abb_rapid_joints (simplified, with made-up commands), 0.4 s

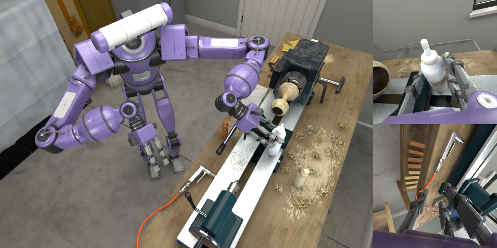R joints 82 58 -51 139 -143 91 -41, 551 -33 149, 69 19 -70, 51 56 65, 36. L joints 70 90 -42 122 -149 98 99, 614 452 212, 55 67 -50, 77 -64 -1, 51. Torso joints 424. Camera 1079 -7 1050, -60 13 -79, 28 96 -6
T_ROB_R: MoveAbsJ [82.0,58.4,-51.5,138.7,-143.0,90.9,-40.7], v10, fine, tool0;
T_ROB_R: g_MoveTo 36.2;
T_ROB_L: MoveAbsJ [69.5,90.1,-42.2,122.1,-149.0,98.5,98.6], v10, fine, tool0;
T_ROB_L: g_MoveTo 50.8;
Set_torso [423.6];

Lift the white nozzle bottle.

T_ROB_L: MoveAbsJ [69.3,90.3,-42.0,122.1,-148.7,98.1,98.9], v10, fine, tool0;
T_ROB_L: g_MoveTo 45.9;
